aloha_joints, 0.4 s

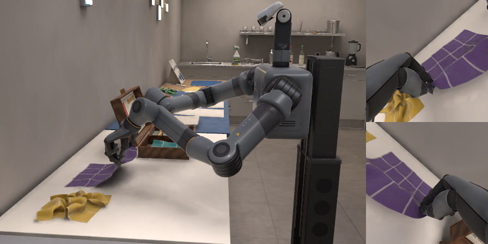R joints 53 47 -58 106 35 -74 66, 634 -90 953, 1 2 -100, 100 3 1, 0, tips 16 39 124, 24 49 125, 6 48 124, -14 43 56. L joints 38 36 -36 103 30 -79 41, 643 125 954, 0 -2 -100, -99 14 -1, 0, tips 17 -38 124, 24 -52 125, 6 -48 123, -14 -43 56. Torso joints 664. Base. Camera 372 1586 1415, 2 -98 -21, -100 -3 1
[0.660, 0.630, -0.624, 1.793, 0.518, -1.373, 0.719, 0.00, 0.017, -0.038, 0.124, 0.024, -0.052, 0.125, 0.006, -0.048, 0.123, -0.014, -0.043, 0.056, 0.918, 0.821, -1.013, 1.845, 0.616, -1.300, 1.159, 0.00, 0.016, 0.039, 0.124, 0.024, 0.049, 0.125, 0.006, 0.048, 0.124, -0.014, 0.043, 0.056, 0.664, 0.000, 0.000, 0.000]

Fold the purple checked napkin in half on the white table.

[0.666, 0.639, -0.605, 1.819, 0.529, -1.418, 0.734, 0.00, 0.020, -0.066, 0.112, 0.023, -0.037, 0.119, 0.006, -0.039, 0.118, -0.013, -0.043, 0.056, 0.924, 0.832, -0.997, 1.879, 0.618, -1.358, 1.193, 0.00, 0.020, 0.067, 0.111, 0.023, 0.034, 0.118, 0.006, 0.038, 0.118, -0.013, 0.043, 0.056, 0.664, 0.000, 0.000, 0.000]
